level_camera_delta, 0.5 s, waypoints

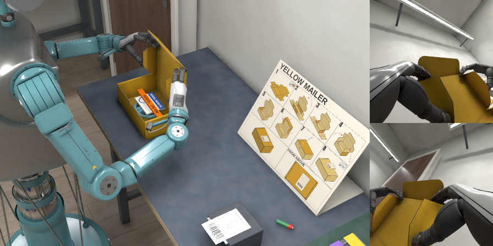R -32 1033 1358, -4 34 94, 18 -92 34, 82, tips 16 -2 125, 21 95 125, 4 95 126. L -127 1034 1539, 75 34 -57, -39 92 5, 83, tips 15 3 124, 21 -95 125, 5 -95 125. Base. Camera 1214, 0 66 75, 100 0 0

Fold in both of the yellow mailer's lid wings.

R501495482497496489501t500499500i500500500m500501500 L486494511511503496499t503499500i500500500m500500500 B500500500
